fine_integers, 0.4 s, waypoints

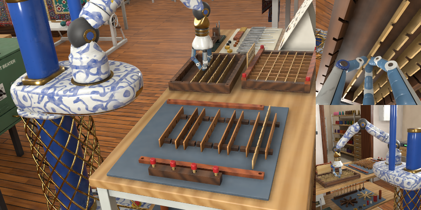R 356 417 37, -4 0 -100, 100 0 -4, 0, tips 0 -11 146, 6 4 145, -5 4 145. Base. Camera 871 -1140 671, -39 81 -44, 92 38 -12
35595,41710,3704,-22071,-21969,451,0,0,-1053,14624,597,403,14521,-471,400,14545,0,0,0

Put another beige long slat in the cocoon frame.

35731,41673,3747,-22070,-21965,430,0,0,-1153,14623,709,410,14527,-581,406,14552,-2,1,0
